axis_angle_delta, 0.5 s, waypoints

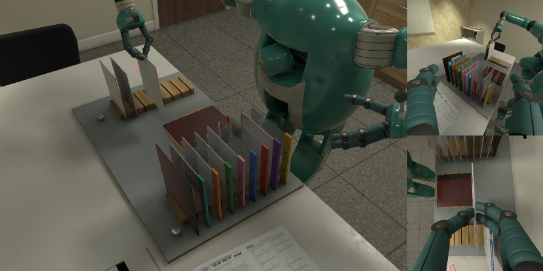R 438 -334 313, 2 46 -89, 99 -12 -4, 0, tips 0 -7 144, 12 6 146, -12 6 145. L 329 334 403, 40 -87 -27, -89 -44 9, 126, tips 0 75 145, 12 -74 147, -12 -74 147. Base. Camera 992 632 947, -48 -57 -67, -76 65 0

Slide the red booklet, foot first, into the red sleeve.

right position: -4.6 15.2 10.0; rotation: -0.24 -0.59 -0.77 2.3; thumb: 0.0 2.5 -1.6; index: 0.0 -2.1 -1.2; middle: 0.0 -2.0 -1.1
left position: 0.0 0.0 0.0
base: 0.0 0.0 0.0
